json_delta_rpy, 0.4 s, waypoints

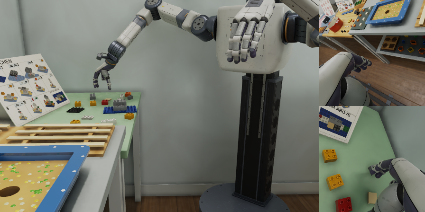R 300 -699 853, 0 0 -100, 5 -100 0, 86, tips 15 -4 124, 24 97 125, 7 97 125, -10 40 66, -21 39 59. L 592 199 1085, 0 0 -100, -100 0 0, 96, tips 15 12 123, 21 -106 124, 4 -106 125, -13 -107 122, -28 -104 102. Base. Camera 1261 486 1150, -74 -61 -26, -63 77 -1

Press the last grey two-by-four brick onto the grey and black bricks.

{"right": {"position": {"x": -22.0, "y": -94.9, "z": -10.5}, "rotation": {"roll": -0.1, "pitch": 0.2, "yaw": -27.4}, "grip": 0.90, "thumb": {"thumb_x": -0.5, "thumb_y": -0.7, "thumb_z": -0.1}, "index": {"index_x": 0.0, "index_y": 0.1, "index_z": 0.0}, "middle": {"middle_x": -0.1, "middle_y": 0.8, "middle_z": 0.2}, "ring": {"ring_x": -0.1, "ring_y": 0.0, "ring_z": 0.1}, "little": {"little_x": 0.2, "little_y": 0.2, "little_z": -0.8}}, "left": {"position": {"x": 0.1, "y": -0.3, "z": -0.2}}}
